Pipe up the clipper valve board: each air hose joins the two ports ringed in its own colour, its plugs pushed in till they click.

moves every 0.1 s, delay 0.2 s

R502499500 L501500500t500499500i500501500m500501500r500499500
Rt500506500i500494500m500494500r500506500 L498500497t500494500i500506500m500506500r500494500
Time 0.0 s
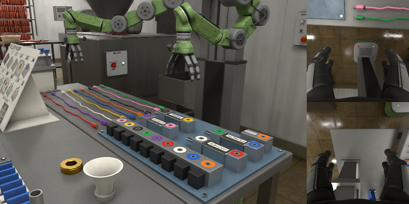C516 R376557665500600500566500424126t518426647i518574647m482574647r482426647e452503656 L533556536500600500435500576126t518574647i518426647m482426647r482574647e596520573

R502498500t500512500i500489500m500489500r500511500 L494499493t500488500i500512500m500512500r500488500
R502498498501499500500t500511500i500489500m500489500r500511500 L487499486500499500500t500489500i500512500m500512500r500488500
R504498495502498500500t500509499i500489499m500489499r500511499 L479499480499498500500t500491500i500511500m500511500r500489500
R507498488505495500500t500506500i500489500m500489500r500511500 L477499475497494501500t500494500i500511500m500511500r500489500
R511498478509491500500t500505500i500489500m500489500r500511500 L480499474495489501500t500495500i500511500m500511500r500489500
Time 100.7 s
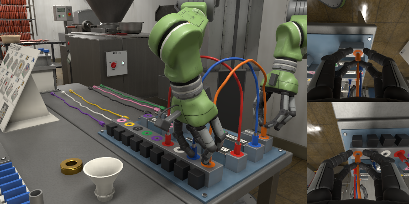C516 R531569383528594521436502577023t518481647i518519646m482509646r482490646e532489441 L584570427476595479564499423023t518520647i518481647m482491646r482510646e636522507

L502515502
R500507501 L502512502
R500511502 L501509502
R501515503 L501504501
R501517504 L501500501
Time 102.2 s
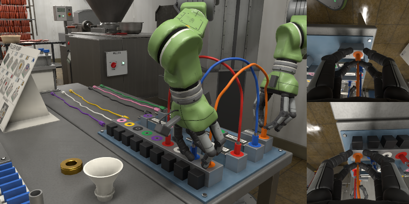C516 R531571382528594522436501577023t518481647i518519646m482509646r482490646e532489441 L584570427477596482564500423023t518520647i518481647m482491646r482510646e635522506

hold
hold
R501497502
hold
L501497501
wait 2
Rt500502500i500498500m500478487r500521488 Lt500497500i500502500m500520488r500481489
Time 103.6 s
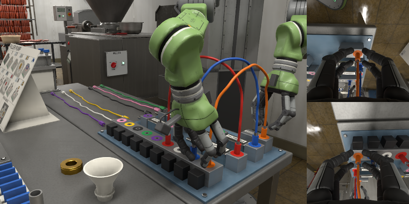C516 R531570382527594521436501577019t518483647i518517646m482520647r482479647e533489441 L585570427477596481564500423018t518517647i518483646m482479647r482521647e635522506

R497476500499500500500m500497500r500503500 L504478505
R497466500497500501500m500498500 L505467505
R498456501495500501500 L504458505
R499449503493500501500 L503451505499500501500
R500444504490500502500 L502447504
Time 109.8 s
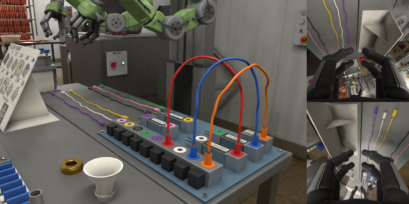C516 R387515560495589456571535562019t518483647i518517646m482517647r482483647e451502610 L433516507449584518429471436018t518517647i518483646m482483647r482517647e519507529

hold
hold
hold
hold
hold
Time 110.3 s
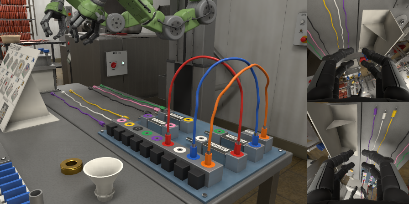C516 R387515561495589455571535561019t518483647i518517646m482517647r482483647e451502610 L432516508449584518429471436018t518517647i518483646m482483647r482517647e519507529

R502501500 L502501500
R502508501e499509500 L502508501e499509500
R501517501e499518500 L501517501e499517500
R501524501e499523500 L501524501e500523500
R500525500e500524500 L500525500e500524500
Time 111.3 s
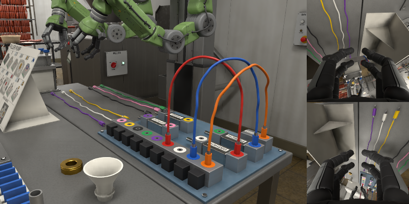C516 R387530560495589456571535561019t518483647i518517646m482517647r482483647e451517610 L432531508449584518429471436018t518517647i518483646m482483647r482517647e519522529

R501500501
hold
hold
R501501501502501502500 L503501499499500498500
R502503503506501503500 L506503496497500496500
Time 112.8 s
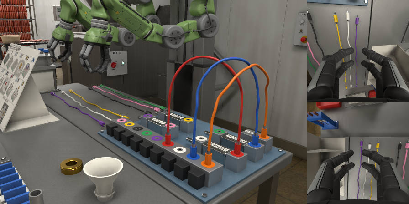C516 R387545570458588522570517569019t518483647i518517646m482517647r482483647e464521605 L450546493492599485422484439018t518517647i518483646m482483647r482517647e519515533

R503520508523505513500 L519518486488498484500
R503520508523505513500 L519518486489498485500
R502521507523505513500 L518518485489498485500
R502521507522505513500 L518519485488498485500
R502519506520504512500 L516517487489498486500
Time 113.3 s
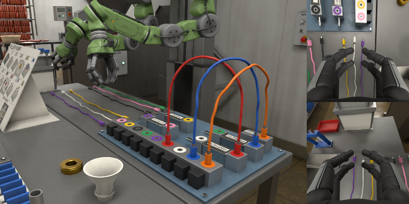C516 R387554575445563555574506567019t518483647i518517646m482517647r482483647e468526601 L459555486517593468421494438018t518517647i518483646m482483647r482517647e518515534

R502517506518503510500 L514515490491499488500
R501512505513503508500 L511511493493499491500
R501508504508502505500 L508507496496499494500
L504503498
R502501501501500500500
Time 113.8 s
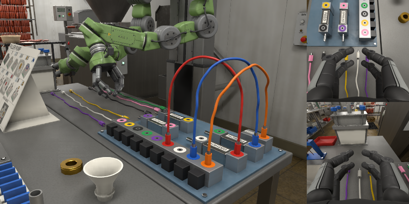C516 R387561578440534572577500564019t518483647i518517646m482517647r482483647e467529597 L466562480536582456422500437018t518517647i518483646m482483647r482517647e516516535

L501499501499500500500
hold
hold
hold
hold
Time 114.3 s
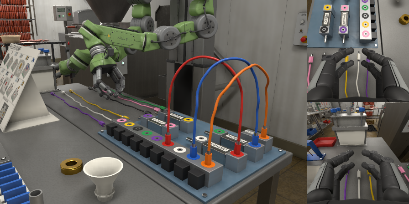C516 R388561577440534572577500564019t518483647i518517646m482517647r482483647e467529596 L466562480536582455422500437018t518517647i518483646m482483647r482517647e516517535

L501499500
R501500502
Re498494498
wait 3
R501506500 L501501500
R501516500500501501500 L501502499
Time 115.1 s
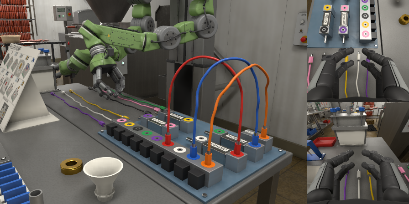C516 R388561578440534572577500564019t518483647i518517646m482517647r482483647e467528597 L466562480536582455422500437018t518517647i518483646m482483647r482517647e516517535

R502529500500502500500 L501503498500501500500
R503538499500502500500 L501504497
R504538499500502500500 L501505497
R503532499 L501503498
R502522500499501500500 L502501499500501501500
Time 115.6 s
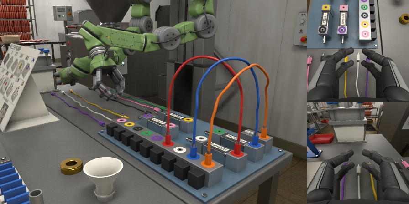C516 R388575578442534574579500562019t518483647i518517646m482517647r482483647e464531593 L466564478536582455422500438018t518517647i518483646m482483647r482517647e516518534

R502514500 L502500500
R501507500
R501504501
hold
hold
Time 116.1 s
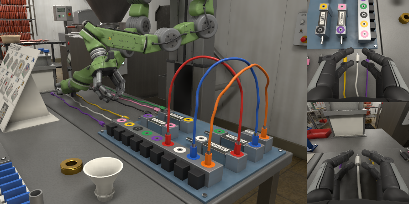C516 R389584577443534575580500560019t518483647i518517646m482517647r482483647e463532590 L467565478535582455421500438018t518517647i518483646m482483647r482517647e516518534

hold
hold
hold
L500499502
hold
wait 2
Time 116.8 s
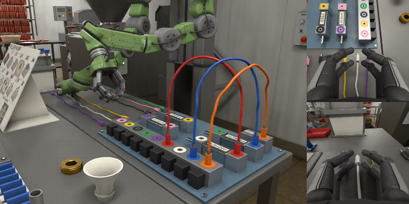C516 R389584577443534575580500560019t518483647i518517646m482517647r482483647e463532590 L466565478535582455421500438018t518517647i518483646m482483647r482517647e516518535

Rt500506500i500496500m500495500r500506500
hold
Rt500506500i500496500m500495500r500506500
Rt500506500i500496500m500495500r500506500
Rt500506500i500496501m500494500r500506500
Rt500506499i500496500r500501499
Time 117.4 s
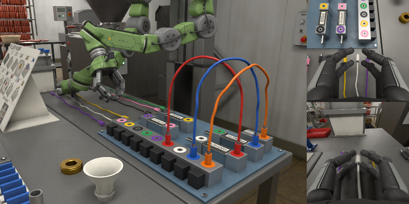C516 R389584577443534575580500560007t518490647i518513646m482512647r482489647e463532590 L466565478535582455421500438018t518517647i518483646m482483647r482517647e516518535

Rt500504500i500495500m500499499
Rt500505500i500494500
Rt500505500
Ri500493499
Ri500492499
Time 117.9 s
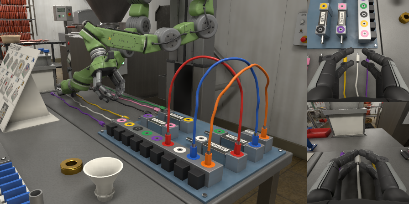C516 R389584577443534575580500560000t518496648i518509648m482511647r482489647e463532590 L466565478535582455421500438018t518517647i518483646m482483647r482517647e516518535

Ri500494497m500498499r500502499
Rt500507497i500491496m500494498r500506498
hold
Rt500506497m500494498
Rt500523486i500467480m500471484r500529484
Rt500536472i500451457m500454463r500546463
Rt500542463i500446443m500448450r500551450
Rr500551450
Rt500540465i500446444
Rt500539465
hold
hold
Rt500539466
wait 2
R501497501497500498500 L501501500
R500494501493500495500 L501503501499500499500
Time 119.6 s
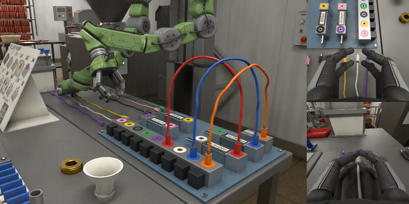C516 R389584577443534575580500560000t518500646i518508648m482510646r482490646e463532590 L466565478535582455421500438018t518517647i518483646m482483647r482517647e516518535

R500490502487500491500 L501506502498500498500
R499487503483500487500 L500508502497500498500
R499485503480500485500 L500510502497500498500
R498484503479500484500 L500511502496500498500
R499485502481500486500 L498511503495500496500
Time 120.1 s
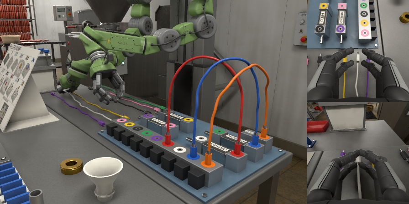C516 R388581577450557566580500561000t518500646i518508648m482510646r482491646e465531599 L466568478537580453421500438018t518517647i518483646m482483647r482517647e515520535

R499488501484500488500 L497512505493500494500
R500493501490500492500 L494514509488500491500
R500496501495500496500 L492515512483500487500
L490516514480500485500
L489516515480500485500
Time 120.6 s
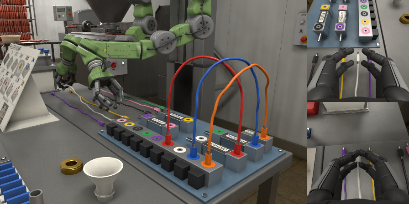C516 R388576578465581546579500561000t518500646i518508648m482510646r482491646e465529603 L464575481548563440422500438018t518517647i518483646m482483647r482517647e508522537

L492516512484501488500
L497515506488501491500
L504512498493500495500e488506500
Re499496499 L509507492e503511497
L511504489e510510496
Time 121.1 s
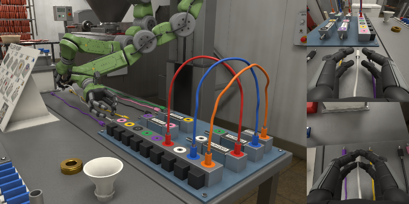C516 R388576578465582546579500561000t518500646i518508648m482510646r482491646e465529604 L461582485558534426422500438018t518517647i518483646m482483647r482517647e491521539

L510502489
R501499500 L508504493
L503502497
L502501499
hold
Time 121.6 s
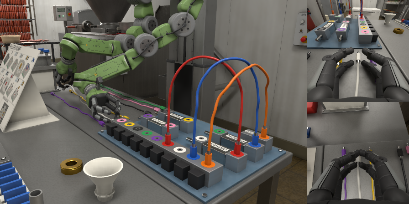C516 R388575578465582546579500561000t518500646i518508648m482510646r482491646e465528603 L464584481558535427422500438018t518517647i518483646m482483647r482517647e494525538

hold
Lr500501500
hold
hold
hold
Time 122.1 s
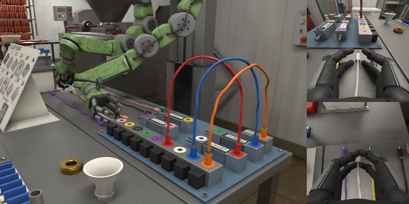C516 R388575578465582546579500561000t518500646i518508648m482510646r482491646e465528604 L464584481558534426422500438018t518517647i518483646m482483647r482517646e495525538

hold
hold
L502500499
Lm500501500
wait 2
Lt500495500i500505500m500505500r500495500
hold
Lt500495500i500505500m500505500
Lt500495500i500505500m500506500r500495500
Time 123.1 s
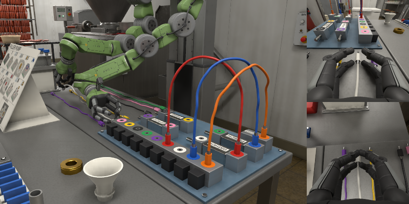C516 R388575578465582546579500561000t518500646i518508648m482510646r482491646e465528603 L464584480558534426422500438011t518513647i518486647m482485647r482515647e495525538

Lt500495500i500505500m500506500r500495500
Lt500495500i500505500m500507499r500495500
Lt500495500i500505500m500503499r500499500
Lt500499500i500501500m500504499r500497499
Lt500490494i500515492m500519491r500482491
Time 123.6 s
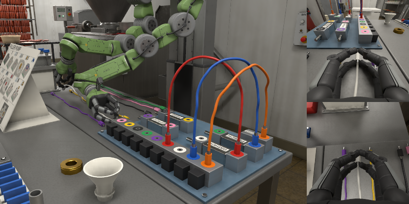C516 R388575578465582546579500561000t518500646i518508648m482510646r482491646e465528603 L464584481558534426422500438000t518506647i518492647m482488648r482511647e495525538

Lt500476484i500535476m500539475r500463476
Lt500464471i500548455m500553453r500449454
Lt500462469i500550450m500554447r500447448
Lt500463469
R502498499499500499500 L501499501501500501500
L501496501503500503500m500554447
R502496498498500499500 L500492501507500506500
R504493497497500498500 L500486502512500509500
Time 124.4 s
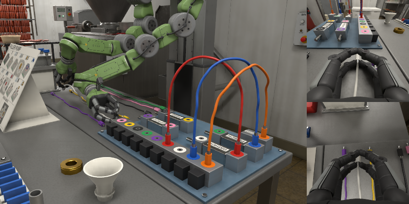C516 R388575577466582545579500561000t518500646i518508648m482510646r482491646e465528603 L464584481558537427422500438000t518503644i518494645m482490647r482509646e496525538

R505490496496500498500 L499481503516500513500
R506490496496500497500 L499478504519500515500
R505490495496500497500 L499478503521500516500
R505490495495499496500 L498478503521500516500
R505488494495499496500 L496478505520499516500
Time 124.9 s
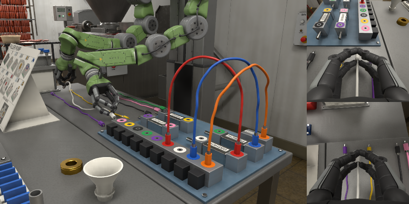C516 R390571575469586540579500561000t518500646i518508648m482510646r482490646e464526604 L463576483545568443421500438000t518503644i518494645m482490647r482509646e509524537

R504486492494497496500 L494477508519498516500
R503483490493494496500 L491476514516494516500
R502478487492491495500 L487473521513490516500
R500473484490489494500 L483471529510487515500
R498470482489486494500e495493498 L480470533508484515500e496482502
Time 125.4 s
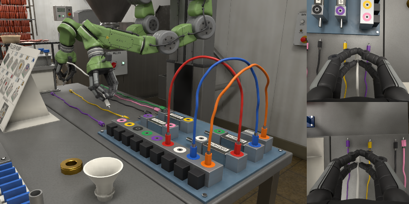C516 R392564570474592527574501567000t518500646i518508648m482510646r482491646e464522604 L458564489523592470427497432000t518503644i518494645m482490647r482509646e515520534

R498469481489484494500 L477470536507482514500
R498469480489484494500 L476470537507482514500
R498469480488485494500 L477470537507482515500
R499469479488485495500 L477470537507482515500
R499468479488484495500 L477470537507482514500
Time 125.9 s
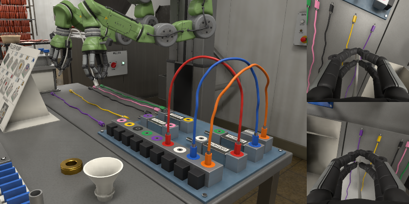C516 R391548559480598502554509583000t518500646i518508648m482510646r482491646e459516602 L445549508504599486452490413000t518503644i518494645m482490647r482509646e512513537

R499469479489484494500 L477470538508482514500
R498469479489484494500 L476470538508483515500
R499469479488484494500 L476470538507483515500
R499470480489485495500 L477471536507483514500
R499473482490487496500 L479474533506485512500
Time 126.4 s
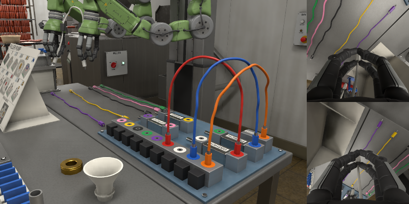C516 R390531546495597476528525593000t518500646i518508648m482510646r482491646e450507599 L430532530478598496488494401000t518503644i518494645m482490647r482509646e508514540

R500479486492490496500 L484480526505488510500
R501485490494493497500 L490486518504492507500
R501491494497496499500 L495492510502496504500
L499496504501498502500
hold
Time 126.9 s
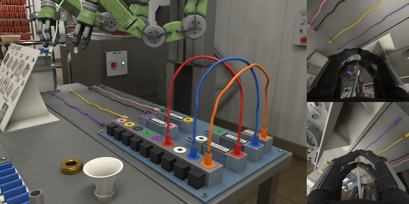C516 R389523539504594466516533593000t518500646i518508648m482510646r482491646e444501597 L422524540466594498505500400000t518503644i518494645m482490647r482509646e502516544

R502499500
hold
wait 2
Lt500496496i500521487
Lt500517503i500486502
Lt500516502
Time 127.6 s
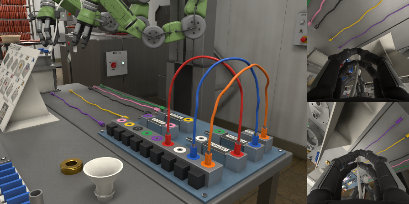C516 R389523539504594466516533593000t518500646i518508648m482510646r482491646e444501597 L422524540466594498505500400000t518505645i518495645m482490647r482509646e502516544

hold
Li500492501
hold
hold
hold
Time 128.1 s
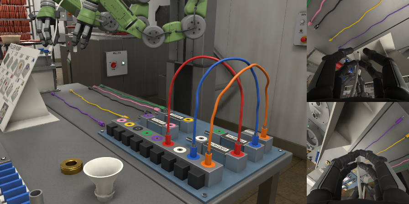C516 R389523539504594466516533593000t518500646i518508648m482510646r482491646e444501597 L422524540466594498505500400023t518519647i518481647m482490647r482509646e502516544

hold
Rt500511490i500471480
Rt500481501i500511499
hold
hold
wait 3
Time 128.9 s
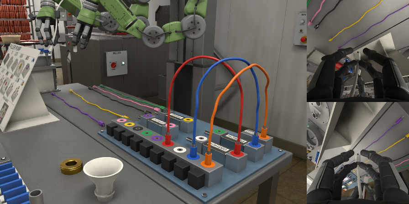C516 R389523539504594466516533593020t518482646i518517646m482510646r482491646e444501597 L422524540466594498505500400023t518519647i518481647m482490647r482509646e502516544

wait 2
R502497500 L502497500
R502490500e499492500 L502490500e500491499
R502481500e499483500 L502482500e500482499
R502474500e499476500 L502475500e499476499
R502473501e498475499 L502473500e499474499
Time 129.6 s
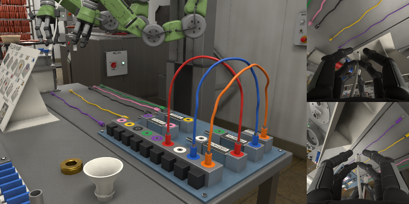C516 R389517539504594466516533593022t518481647i518519647m482510646r482491646e444497597 L422519540466594498505500400023t518519647i518481647m482490647r482509646e502512544

R502475500e499476500 L502474500e499475499
R501481500e499480500 L502480500e500480500
R501489500e499489500 L501489499e500489500
Re500496500 L501497499e500497499
R502499500 Le499500499
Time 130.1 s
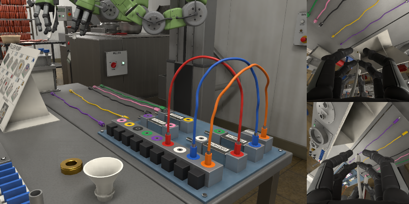C516 R389508539504594466516533593022t518481647i518519647m482510646r482491646e444486597 L423510540466594498505500400023t518519647i518481647m482490647r482509646e502501544

hold
hold
hold
B501502504
B503508512
B506515524
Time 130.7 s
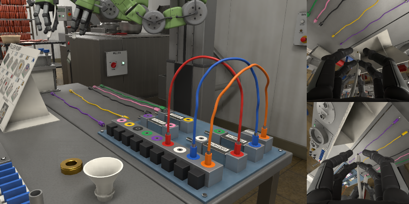C516 R390508539504594466516533593022t518481647i518519647m482510646r482491646e444486597 L423510539466594498506500400023t518519647i518481647m482490647r482509646e503501544

R503499496500500500500 B509523536
L504499495 B511529548
B513536558
B515541566
B516545572
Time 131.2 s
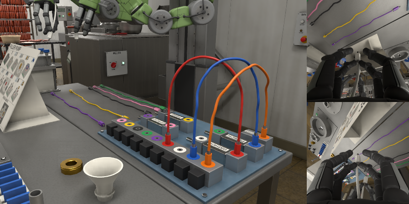C516 R404508507510594467503533594022t518481647i518519647m482510646r482491646e450486572 L436510512466594493520500402023t518519647i518481647m482490647r482509646e516501528

B516548576
B517550580
B517551582
B517550581
B517549578
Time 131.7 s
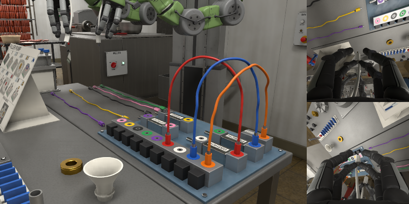C516 R445508452518594470477533591022t518481647i518519647m482510646r482491646e471486528 L475510466470594484546500411023t518519647i518481647m482490647r482509646e546501503

B516546574
B515543569
B513538561
B512532553
B510525542
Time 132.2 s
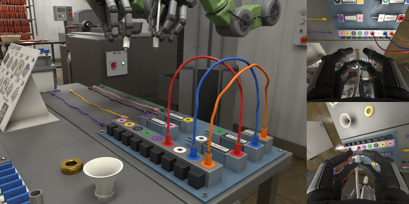C516 R496508412525594476454533582022t518481647i518519647m482510646r482491646e502486493 L522510434474594477567500426023t518519647i518481647m482490647r482509646e580501488

B507519531
B504512519
hold
hold
hold
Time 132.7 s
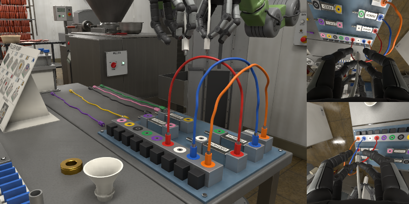C516 R519508401527594479446533577022t518481647i518519647m482510646r482491646e516486482 L542510425477594475574500433023t518519647i518481647m482490647r482509646e594501485

hold
hold
hold
hold
hold
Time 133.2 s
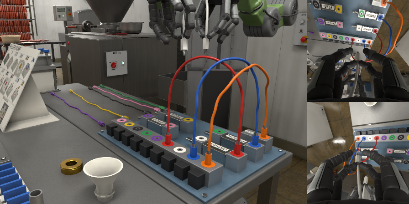C516 R517508402528594479446533577022t518481647i518519647m482510646r482491646e515486481 L540510426477594474574500433023t518519647i518481647m482490647r482509646e594501485

hold
hold
hold
hold
hold
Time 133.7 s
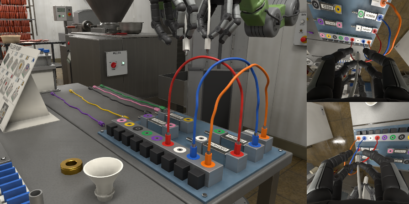C516 R517508402528594479446533577022t518481647i518519647m482510646r482491646e515486482 L540509426477594474574500433023t518519647i518481647m482490647r482509646e594501485

R502500501 L502500501
R502505501501500500500 L502505501
R501514501504500500500 L501513502e503508502
R500527500507500500500 L500527502e506513507
R499539499510500500500 L499538501501500500500
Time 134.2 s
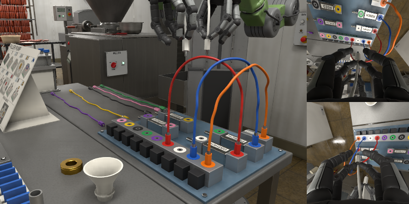C516 R517511402528594481446531578022t518481647i518519647m482510646r482491646e515487481 L540512426477594475574500433023t518519647i518481647m482490647r482509646e594503486

R499549499512500500500 L500549501
R499555498513500500500 L500553501
R499558498514500500500 L500556502500501500500
R499557499513501500500 L499555502501501500500
R500554500511501500500 L500553502
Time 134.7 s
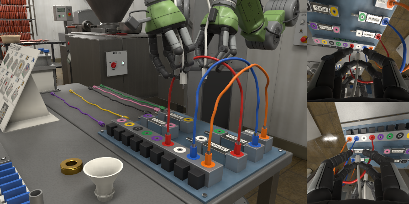C516 R516537401528596503446513583022t518481647i518519647m482510646r482491646e514492474 L540537426477594476574500433023t518519647i518481647m482490647r482509646e599516491

R500549501509500501500 L500548502
R500540501505500501500 L501540502
R500531501502500500500 L501531502
R500521501 L502521502
R501512501 L501512501
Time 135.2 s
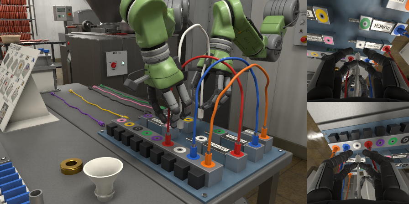C516 R516561401528594517446501584022t518481647i518519647m482510646r482490646e513497466 L539561426477595477574501432023t518519647i518481647m482490647r482509646e603524495

R501504501 L501505501
hold
hold
R501499501
hold
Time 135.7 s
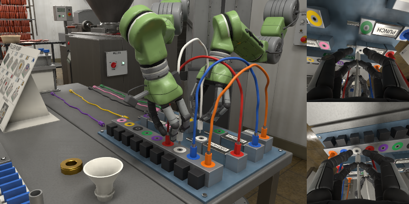C516 R516564401528594517446501584022t518481647i518519647m482510646r482490646e513499466 L539564426477595477574501432023t518519647i518481647m482490647r482509646e604525496

hold
hold
R501499500 L502499495
R502499498 L503499491
L503500493
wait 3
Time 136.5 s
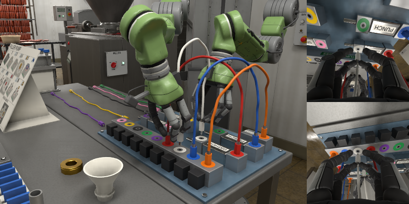C516 R516565400528594517446501584022t518481647i518519647m482510646r482491646e513498466 L540565423477595477574501432023t518519647i518481647m482490647r482509646e603524494

hold
hold
hold
hold
hold
